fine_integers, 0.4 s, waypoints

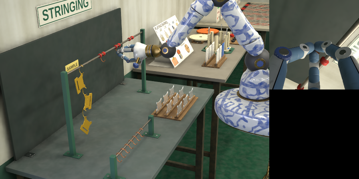R 689 117 328, 99 -1 -15, 15 0 99, 1, tips 0 -8 146, 8 4 147, -7 4 147. Base. Camera -136 1674 855, 40 -83 -38, -91 -42 -4
68906,11722,32752,13183,13134,11307,77,0,-804,14616,809,355,14691,-728,395,14700,0,0,0

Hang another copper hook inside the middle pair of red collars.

68951,11736,32765,13165,13124,11300,818,0,-1311,14600,1223,671,14628,-1152,610,14634,-20,0,0
